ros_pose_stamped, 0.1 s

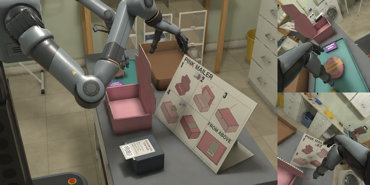R 571 -191 374, -1 -1 -100, 100 0 -1, 96, tips 17 -13 122, 29 106 123, 6 107 125, -18 107 121. L 451 272 81, 0 0 -100, -17 99 0, 96, tips 17 13 122, 29 -106 123, 6 -107 125, -18 -107 121. Base. Camera 176 -1414 1044, 19 81 -56, 97 -23 -1
right_pose: {position: {x: 0.5709, y: -0.1911, z: 0.3735}, orientation: {x: 0.708, y: 0.706, z: -0.004, w: 0.000}}
right_gripper: {position: 0.0960}
right_thumb: {thumb_x: 0.0168, thumb_y: -0.0127, thumb_z: 0.1219}
right_index: {index_x: 0.0291, index_y: 0.1060, index_z: 0.1235}
right_middle: {middle_x: 0.0056, middle_y: 0.1070, middle_z: 0.1246}
right_ring: {ring_x: -0.0180, ring_y: 0.1068, ring_z: 0.1211}
left_pose: {position: {x: 0.4514, y: 0.2720, z: 0.0815}, orientation: {x: -0.084, y: 0.996, z: -0.002, w: 0.001}}
left_gripper: {position: 0.0960}
left_thumb: {thumb_x: 0.0169, thumb_y: 0.0127, thumb_z: 0.1220}
left_index: {index_x: 0.0291, index_y: -0.1060, index_z: 0.1235}
left_middle: {middle_x: 0.0056, middle_y: -0.1069, middle_z: 0.1246}
left_ring: {ring_x: -0.0180, ring_y: -0.1070, ring_z: 0.1210}
base: {forward: 0.0000, left: 0.0000, turn_left: 0.000}

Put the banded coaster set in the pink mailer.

right_pose: {position: {x: 0.5712, y: -0.1910, z: 0.3734}, orientation: {x: 0.708, y: 0.706, z: -0.004, w: 0.000}}
left_pose: {position: {x: 0.4448, y: 0.2728, z: 0.0540}, orientation: {x: -0.084, y: 0.996, z: -0.002, w: 0.001}}
